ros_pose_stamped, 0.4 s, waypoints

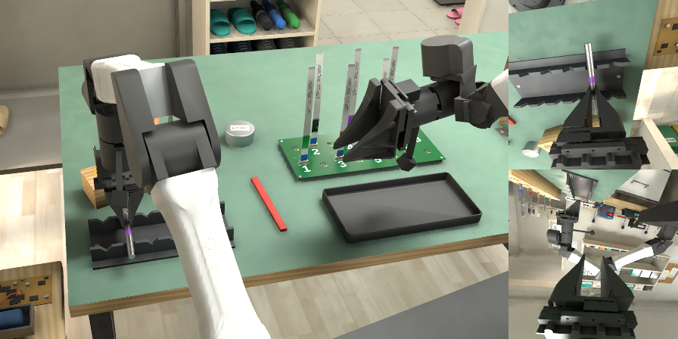R 391 -11 169, 8 99 -15, -99 7 -10, 29. L 503 311 42, 3 0 -100, 20 98 0, 8. Camera -244 478 721, 71 -37 -60, -43 -90 5
right_pose: {position: {x: 0.3914, y: -0.0112, z: 0.1694}, orientation: {x: -0.542, y: 0.530, z: 0.416, w: 0.502}}
right_gripper: {position: 0.0290}
left_pose: {position: {x: 0.5027, y: 0.3114, z: 0.0417}, orientation: {x: 0.100, y: 0.995, z: 0.000, w: 0.016}}
left_gripper: {position: 0.0078}

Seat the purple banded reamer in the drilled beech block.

right_pose: {position: {x: 0.3918, y: -0.0109, z: 0.1695}, orientation: {x: -0.541, y: 0.531, z: 0.415, w: 0.503}}
left_pose: {position: {x: 0.5173, y: 0.2701, z: 0.0794}, orientation: {x: 0.108, y: 0.984, z: 0.068, w: 0.125}}
left_gripper: {position: 0.0000}
